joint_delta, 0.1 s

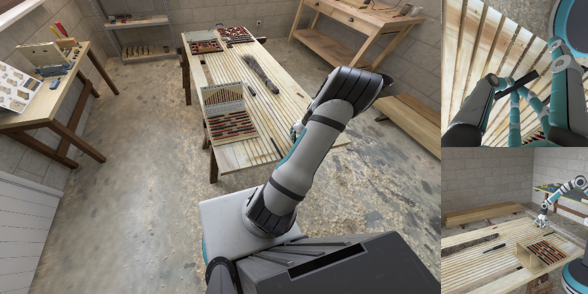R joints 50 39 98 2 40 -115, 435 -433 802, 6 -3 -100, 45 90 0, 11, tips 0 -14 146, 89 -29 145, 7 11 145, -7 11 145, -89 -29 145. Torso joints 604. Base. Head -15 56. Camera 10 166 1538, 54 -14 -83, -26 -97 0

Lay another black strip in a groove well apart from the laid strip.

R544540431504523369489t500507496i501500499m496494496r504494497l500500500 B500500500 E501500
